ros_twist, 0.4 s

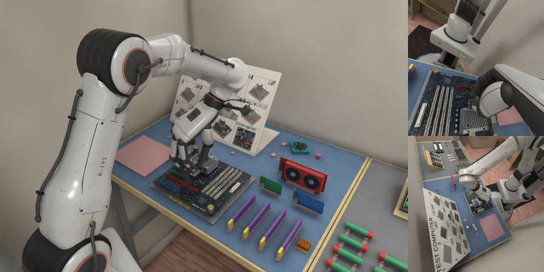R 470 183 72, 0 0 -100, -98 21 0, 8, tips 26 53 175, 32 73 174, 10 90 180, -14 61 80, -31 59 72. Base. Camera 65 -424 667, 49 67 -56, 79 -61 -4

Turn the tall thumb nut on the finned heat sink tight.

twist: {linear: {x: 0.000, y: 0.001, z: 0.047}, angular: {x: 0.00, y: 0.00, z: 0.00}}
gripper: {position: 0.012}
thumb: {thumb_x: 0.000, thumb_y: 0.000, thumb_z: 0.000}
index: {index_x: 0.000, index_y: 0.008, index_z: -0.001}
middle: {middle_x: 0.000, middle_y: 0.004, middle_z: 0.000}
ring: {ring_x: 0.000, ring_y: 0.000, ring_z: 0.000}
little: {little_x: 0.000, little_y: 0.000, little_z: 0.000}
cmd_vel: {linear: {x: 0.000, y: 0.000}, angular: {z: 0.000}}
